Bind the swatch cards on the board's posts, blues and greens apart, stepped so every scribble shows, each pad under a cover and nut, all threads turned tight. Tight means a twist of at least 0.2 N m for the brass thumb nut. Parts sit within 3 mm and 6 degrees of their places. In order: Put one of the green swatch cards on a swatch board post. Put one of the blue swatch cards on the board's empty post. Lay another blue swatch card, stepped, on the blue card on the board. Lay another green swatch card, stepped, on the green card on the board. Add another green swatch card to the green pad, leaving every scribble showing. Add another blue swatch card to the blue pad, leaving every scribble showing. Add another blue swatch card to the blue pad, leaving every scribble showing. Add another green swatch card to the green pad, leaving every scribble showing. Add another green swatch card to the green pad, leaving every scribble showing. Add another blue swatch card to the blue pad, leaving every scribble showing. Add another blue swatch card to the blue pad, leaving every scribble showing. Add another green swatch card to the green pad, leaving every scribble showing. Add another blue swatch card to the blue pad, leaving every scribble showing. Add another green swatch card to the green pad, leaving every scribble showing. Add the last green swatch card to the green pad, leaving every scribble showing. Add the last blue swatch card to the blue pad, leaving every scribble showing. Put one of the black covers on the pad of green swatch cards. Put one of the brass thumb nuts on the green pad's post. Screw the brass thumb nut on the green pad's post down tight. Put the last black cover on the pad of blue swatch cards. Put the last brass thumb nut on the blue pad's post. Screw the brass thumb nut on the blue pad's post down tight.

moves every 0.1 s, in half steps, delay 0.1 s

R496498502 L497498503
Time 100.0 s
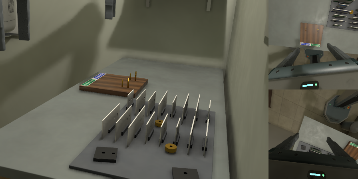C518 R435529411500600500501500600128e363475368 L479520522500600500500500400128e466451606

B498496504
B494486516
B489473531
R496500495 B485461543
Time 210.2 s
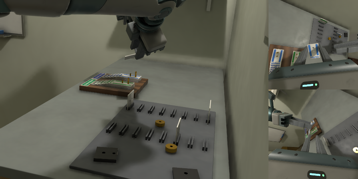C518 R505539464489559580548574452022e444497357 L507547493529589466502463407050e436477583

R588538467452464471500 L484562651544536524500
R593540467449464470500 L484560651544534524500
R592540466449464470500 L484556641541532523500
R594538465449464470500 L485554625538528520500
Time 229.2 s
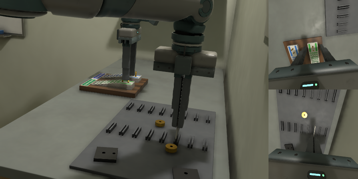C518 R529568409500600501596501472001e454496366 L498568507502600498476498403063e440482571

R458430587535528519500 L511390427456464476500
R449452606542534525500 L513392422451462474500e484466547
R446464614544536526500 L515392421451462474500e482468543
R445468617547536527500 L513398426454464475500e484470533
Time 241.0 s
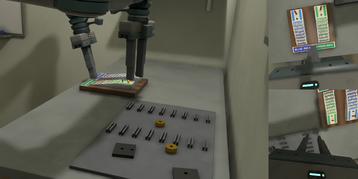C518 R503562475501600500565499576040e473497395 L465579532528596493474500403000e423481611

R488506361498636501500
R488506361498636501500
R488506361498636501500
R486508360500638500500e422492408
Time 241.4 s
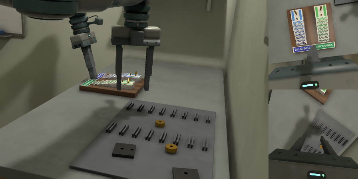C518 R502564450500600500600500502067e461497375 L465579532528596493474500403000e423481611

R488506359500638500500
R488506361500636500500
R488508361500636500500
R489508363500632500500
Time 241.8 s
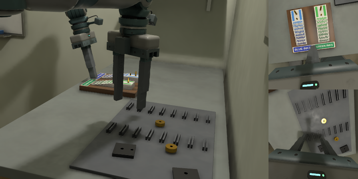C518 R500565425500600500568500427067e446496358 L465579532528596493474500403000e423481611

R488514374498614501500
R490522393498588501500
R493534431498552501500
R495536465
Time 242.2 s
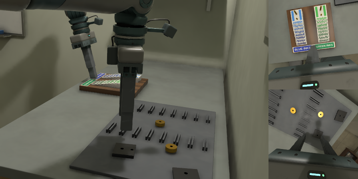C518 R498568402500600500503500400067e432494348 L465579532528596493474501403000e423481611

R497528488
hold
hold
hold
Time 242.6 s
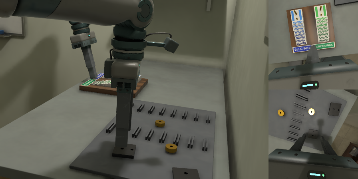C518 R498574397500600500492500400067e430495346 L465579532528596493474500403000e423481612

hold
R501510502502504499500
R503522503502506499500
R503530503
R503530503499504498500
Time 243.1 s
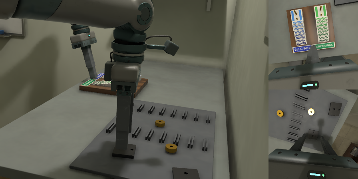C518 R498576397500600501491501400067e430495347 L465579532528596493474500403000e423481612

R501528502
R498524501
R498514501
R498506501500500500460
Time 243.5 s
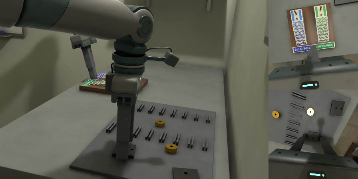C518 R499581397500600500489500401067e431497347 L465579532528596493474500403000e423481612

R498500501500500500460
R496498502500500500460
R496498502500500500490
R496494502500500500490
R498476501500500500490
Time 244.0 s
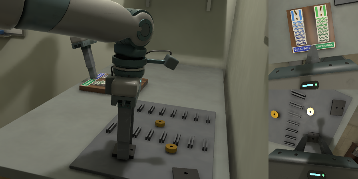C518 R499582397500600500489500401049e431497347 L465579532528596493474500403000e423481612

R499452503
R500428509
R499416522500496500500
R499422553500476500500e530488517
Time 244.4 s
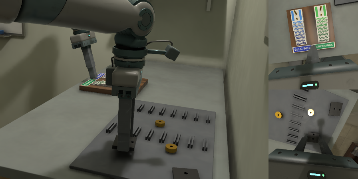C518 R499576398500600500489500401049e431496347 L465579532528596493474500403000e423481612

R504436588500450500500e552490534
R505460618498414501500e574500553
R506478635498386501500
R505490644500370500500
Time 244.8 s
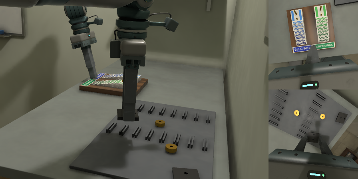C518 R500564411501600500516500401049e438494352 L465579532528596493474500403000e423481612

R506494646500364500500
R506494646500362500500
R506494646500362500500e585506598
R503494645500362500500e581502604
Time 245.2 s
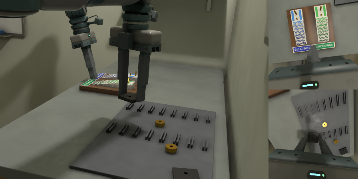C518 R501563436500600500583500444049e454497366 L465579532528596493474500403000e423481611

R503492645502362499500e574504607
R503492645502362499500e571502615
R506494646500362500500
R506494646500362500500
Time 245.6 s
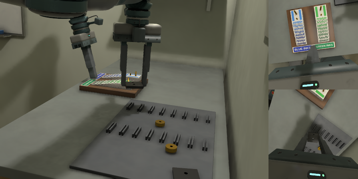C518 R503562462500600500597500526049e467497384 L465579532528596493474500403000e423481611

R506492646500364500500
R505492644502384499500
R505496640502412499500
R504504621502448499500
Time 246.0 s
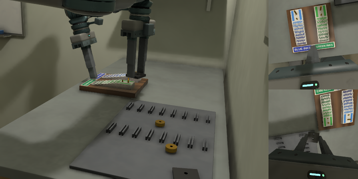C518 R504561487499600500548501588049e477497407 L465579532528596493474500403000e423481611

R502514598
R501524561
R500528529
R500522509
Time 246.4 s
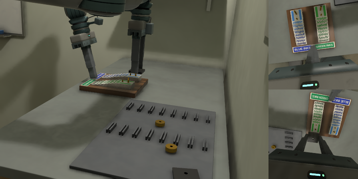C518 R505564506499600500526500596049e481498424 L465579532528596492474500403000e423481611

hold
hold
hold
hold
hold
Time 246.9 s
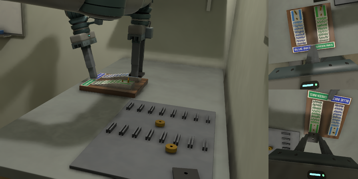C518 R505567507500600500527500596049e481500425 L465579532528596493474500403000e423481611

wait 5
R486500502499498498500
R474502505
R466504507
R464504507
R466506507
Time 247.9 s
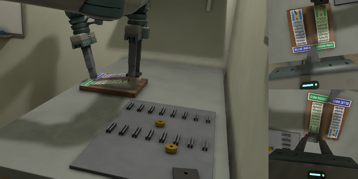C518 R502567508501600500526500597049e481500425 L465579532528596493474500403000e423481611

R470506507
R480508504
R488510503
R494512501
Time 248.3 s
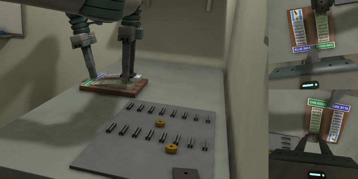C518 R497568509501600500526500597049e481501425 L465579532528596493474500403000e423481611

R496512500
R498516501
R498518501
R498520501
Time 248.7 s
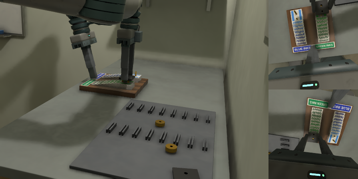C518 R497571509500600500526500597049e481503425 L465579532528596493474500403000e423481611

R498518501
R497512499
R497506499500500500515
hold
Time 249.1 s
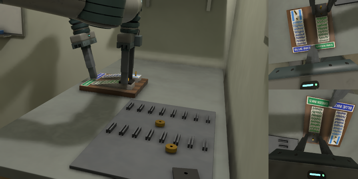C518 R497574509500600500526500597049e480505425 L465579532528596493474500403000e423481611

hold
hold
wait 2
R498474501
R499450498
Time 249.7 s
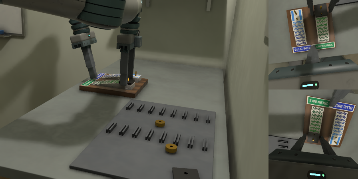C518 R497575509500600500526500597064e480505425 L465579532528596493474500403000e423481611

R502422490e505450496
R507412473e502448479
R520430436500494500500
R532462400500488500480
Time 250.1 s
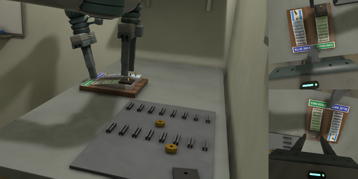C518 R498564507501600500526500597064e481498424 L465579532528596492474500403000e423481611

R541492375500478500500
R545506364500472500500
R543514360498468501500
R546516361498466501500
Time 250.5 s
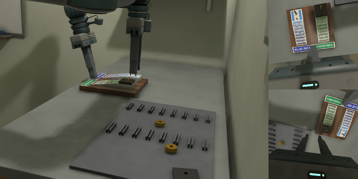C518 R504560487501600501515499599044e477496406 L465579532528596493474500403000e423481611

R544516362498466501500
R544516362500466500500
R544516362500466500500
R545516364499468498500
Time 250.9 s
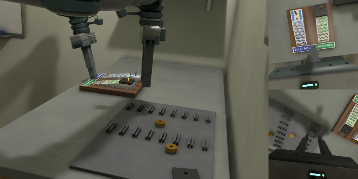C518 R513563463500600500494500600044e470497389 L465579532528596493474500403000e423481611

R541522375499472498500e467496445
R535530392497478499500e473502459
R523536429
R512540464
